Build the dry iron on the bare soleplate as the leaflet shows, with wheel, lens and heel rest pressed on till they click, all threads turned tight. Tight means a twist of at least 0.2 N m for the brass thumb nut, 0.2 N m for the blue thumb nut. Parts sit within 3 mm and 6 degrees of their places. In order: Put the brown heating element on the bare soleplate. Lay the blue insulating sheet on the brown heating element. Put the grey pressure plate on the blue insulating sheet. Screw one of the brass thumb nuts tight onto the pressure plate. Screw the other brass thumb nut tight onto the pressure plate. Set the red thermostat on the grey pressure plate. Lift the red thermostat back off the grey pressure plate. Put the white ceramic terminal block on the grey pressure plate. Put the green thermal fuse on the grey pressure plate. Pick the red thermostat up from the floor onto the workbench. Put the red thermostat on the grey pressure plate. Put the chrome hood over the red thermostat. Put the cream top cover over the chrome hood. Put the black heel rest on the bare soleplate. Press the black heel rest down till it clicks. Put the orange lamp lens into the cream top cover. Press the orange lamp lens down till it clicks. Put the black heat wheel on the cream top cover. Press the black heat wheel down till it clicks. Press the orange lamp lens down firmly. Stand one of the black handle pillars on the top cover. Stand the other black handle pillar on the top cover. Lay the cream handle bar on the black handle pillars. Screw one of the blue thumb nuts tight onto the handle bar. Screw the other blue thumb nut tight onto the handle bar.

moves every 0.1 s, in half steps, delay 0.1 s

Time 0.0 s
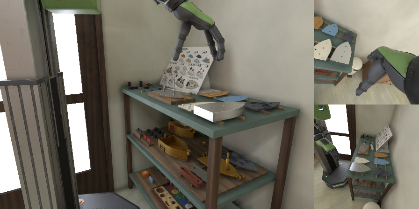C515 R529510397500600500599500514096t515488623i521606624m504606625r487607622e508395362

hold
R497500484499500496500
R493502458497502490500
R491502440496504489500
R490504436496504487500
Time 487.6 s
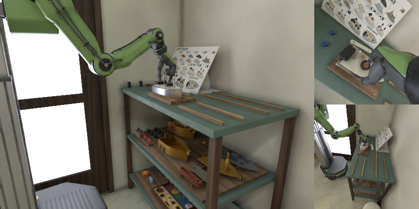C515 R511542512485598491582517554028t515517624i515576625m506544574r490540566e444519464

R495516497
R494522495
R494528494i500501500
R493532492
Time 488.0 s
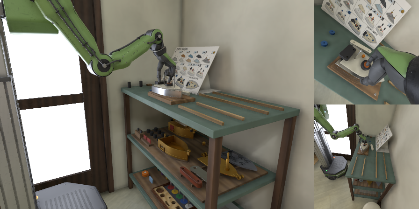C515 R511543512487599492582515555028t515517624i515576625m506544574r490540566e443520463

R491536492i500502501
R491540490
R491542490
Ri500502502
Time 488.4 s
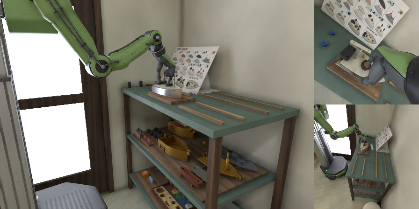C515 R511544512490599494583512555028t515517624i515576624m506544574r490540566e442521462

hold
hold
R494548489
R494552487
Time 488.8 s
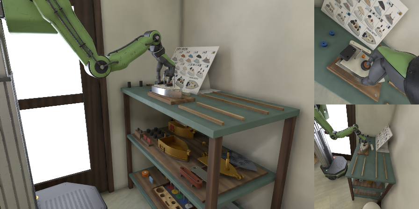C515 R511544512491599495583511555027t515517624i515575625m506544574r490540566e442521462

R493554485i500504502
hold
R507506502500500500500
Ri500505501
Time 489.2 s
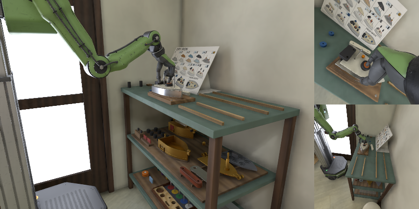C515 R511543512492600496583508555028t515517624i515575626m506544574r490540566e441522461

hold
R499508496495500506500i500501499
hold
hold
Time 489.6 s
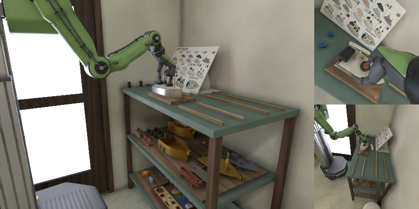C515 R511543513492600496583509555029t515517624i515578626m506544574r490540566e441522462

R502506499
R499502498
R499498498
R499494498i500499500
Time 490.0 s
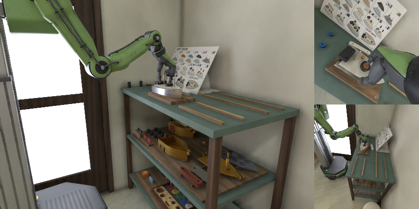C515 R511543513491600495583510555029t515517624i515578626m506544574r490540566e442521462

R502492499
R500490500
R500488500
R500484500
